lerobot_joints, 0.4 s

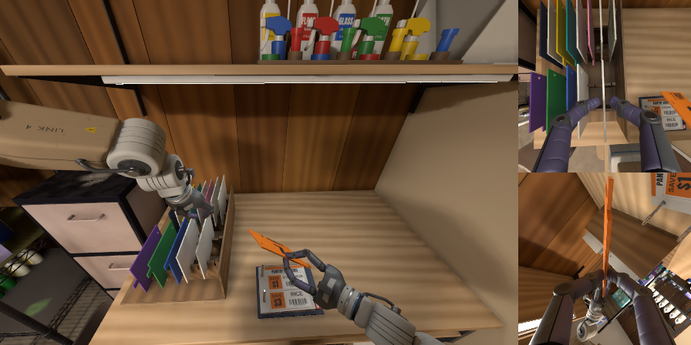R joints 23 51 -80 123 29 -14 -98, 385 -97 1037, 72 68 -15, -59 48 -65, 0, tips 0 -6 145, 0 7 145. L joints 121 17 -122 101 -57 1 -96, 491 166 1106, 40 -4 -92, 1 -100 5, 12, tips 0 14 146, 0 -14 147. Torso joints 610. Base. Head -2 32. Camera 106 -5 1502, 85 -3 -53, -3 -100 0
{"right_j1.pos": 23.1, "right_j2.pos": 50.6, "right_j3.pos": -80.1, "right_j4.pos": 123.1, "right_j5.pos": 29.0, "right_j6.pos": -14.3, "right_j7.pos": -98.1, "right_grip.pos": 0, "right_thumb_x.pos": 0.0, "right_thumb_y.pos": -6.3, "right_thumb_z.pos": 144.8, "right_index_x.pos": 0.0, "right_index_y.pos": 7.4, "right_index_z.pos": 145.5, "left_j1.pos": 120.9, "left_j2.pos": 17.5, "left_j3.pos": -121.7, "left_j4.pos": 101.1, "left_j5.pos": -57.5, "left_j6.pos": 1.4, "left_j7.pos": -96.5, "left_grip.pos": 9, "left_thumb_x.pos": 0.0, "left_thumb_y.pos": 14.3, "left_thumb_z.pos": 145.9, "left_index_x.pos": 0.0, "left_index_y.pos": -14.2, "left_index_z.pos": 146.5, "t1.pos": 610.4, "forward.pos": 0.0, "left.pos": 0.0, "turn_left.pos": 0.0, "pan.pos": -1.9, "tilt.pos": 32.0}

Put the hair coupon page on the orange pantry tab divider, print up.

{"right_j1.pos": 9.0, "right_j2.pos": 38.5, "right_j3.pos": -86.5, "right_j4.pos": 107.0, "right_j5.pos": 52.6, "right_j6.pos": 0.3, "right_j7.pos": -143.3, "right_grip.pos": 0, "right_thumb_x.pos": 0.0, "right_thumb_y.pos": 19.5, "right_thumb_z.pos": 128.9, "right_index_x.pos": 0.0, "right_index_y.pos": -30.5, "right_index_z.pos": 118.5, "left_j1.pos": 118.6, "left_j2.pos": 14.3, "left_j3.pos": -122.9, "left_j4.pos": 98.4, "left_j5.pos": -58.2, "left_j6.pos": 1.2, "left_j7.pos": -96.6, "left_grip.pos": 10, "left_thumb_x.pos": 0.0, "left_thumb_y.pos": 15.1, "left_thumb_z.pos": 146.0, "left_index_x.pos": 0.0, "left_index_y.pos": -14.2, "left_index_z.pos": 146.5, "t1.pos": 611.5, "forward.pos": 0.1, "left.pos": 0.0, "turn_left.pos": 0.0, "pan.pos": -1.8, "tilt.pos": 32.1}
